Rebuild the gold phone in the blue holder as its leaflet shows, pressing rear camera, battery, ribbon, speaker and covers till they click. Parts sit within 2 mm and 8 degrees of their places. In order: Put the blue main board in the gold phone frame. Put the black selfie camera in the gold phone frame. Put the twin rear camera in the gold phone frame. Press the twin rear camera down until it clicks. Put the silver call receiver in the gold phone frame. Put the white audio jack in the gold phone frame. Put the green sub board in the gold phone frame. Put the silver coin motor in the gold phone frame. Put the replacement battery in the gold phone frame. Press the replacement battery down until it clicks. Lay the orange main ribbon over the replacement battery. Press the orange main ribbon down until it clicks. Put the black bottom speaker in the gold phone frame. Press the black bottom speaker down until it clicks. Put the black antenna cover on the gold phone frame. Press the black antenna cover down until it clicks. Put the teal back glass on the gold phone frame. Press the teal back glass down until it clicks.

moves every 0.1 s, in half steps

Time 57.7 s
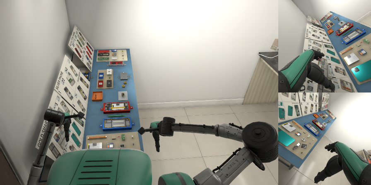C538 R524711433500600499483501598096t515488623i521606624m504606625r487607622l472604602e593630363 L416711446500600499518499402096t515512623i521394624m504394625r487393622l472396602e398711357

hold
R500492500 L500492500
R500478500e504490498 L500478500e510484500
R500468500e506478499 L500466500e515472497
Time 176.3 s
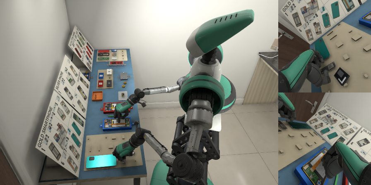C538 R474762513476594476416467456000t521544580i517547624m506544574r490540566l478539559e584726566 L484765447501600500599499515015t518474607i517432607m506457574r490460566l479461559e551690381

hold
hold
R500508500
R500516500
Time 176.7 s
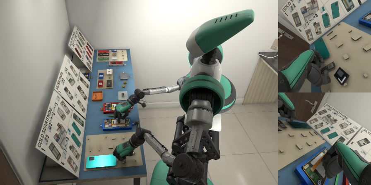C538 R474763513476594476416467456000t521544580i517547624m506544574r490540566l478539559e584726566 L484765447501600500599499515015t518474607i517432607m506457574r490460566l479461559e551690381

R500518500
R500516500
R502522501
R502526501i500503501
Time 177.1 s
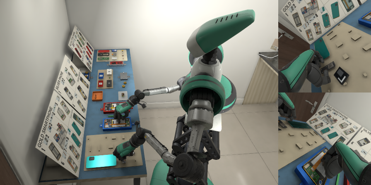C538 R474764512475593475417466456000t521544580i518546624m506544574r490540566l478539559e584726565 L485765447501600500599499515015t518474607i517432607m506457574r490460566l479461559e551690381

R502528501
hold
R503528500i499503501
R503526500i499504501
R503514500
R502500501i499504501
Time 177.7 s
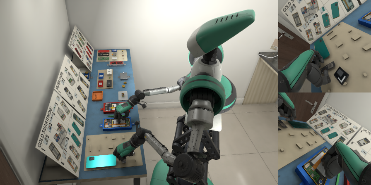C538 R474764513475594475417466456000t521544580i517547624m506544574r490540566l478539559e584726566 L485765447501600500599499515015t518474607i517432607m506457574r490460566l479461559e551690381

R500480500
R500462500
R500468500i500502501
Ri500501500
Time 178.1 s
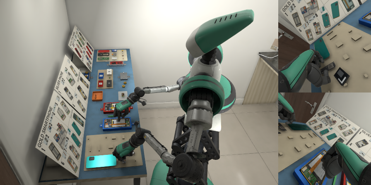C538 R474759513476594476416467456000t521544580i517547624m506544574r490540566l478539559e583726566 L484765447501600500599499515015t518474607i517432607m506457574r490460566l479461559e551690381

Ri500502501
R500500500i500501500
hold
hold
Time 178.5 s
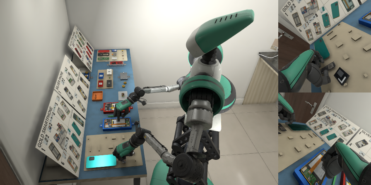C538 R474758513476594476416467456000t521544580i517548624m506544574r490540566l478539559e583726566 L484765447501600500599499515015t518474607i517432607m506457574r490460566l479461559e551690381

R512496524499498502500i500498500 L500512500500498500500t500497500i500502501
R524494551499496504500 L501524498t500497499i500502500m500500499r500500499
R532492573501494506500 L503524500t500498500m500499500r500499500
R537490584502494507500i500501500 L504518501t500499499i500502499r500500499
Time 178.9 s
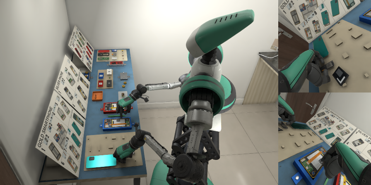C538 R478757522474593475418465454000t521544580i517547624m506544574r490540566l478539559e589724574 L484769447501600500599499516012t518472606i517434608m506457574r490460566l479461559e551692382

R540492586500494507500 Lt500498499i501503499m500500497r500500497l500500498
R538492585500492507500e547470567 Lt500497500i500503500m500500501r499500500l500500501
R538490585500492507500 Lt500496501i500504501m500500501r500500501
R538490585500492507500 Li500504501
